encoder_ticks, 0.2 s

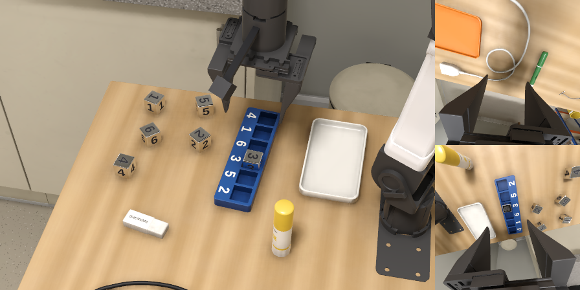R joints -23 -7 111 76 91 72, 284 -351 124, 0 -1 -100, 100 -9 0, 75. L joints 0 21 81 74 88 4, 398 291 113, 7 -4 -100, -7 100 -4, 75. Camera 179 345 823, 15 -66 -74, -98 -20 -2
1788,1965,3307,2916,3080,2870,75,2048,2284,2972,2893,3049,2095,75

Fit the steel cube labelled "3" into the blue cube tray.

done
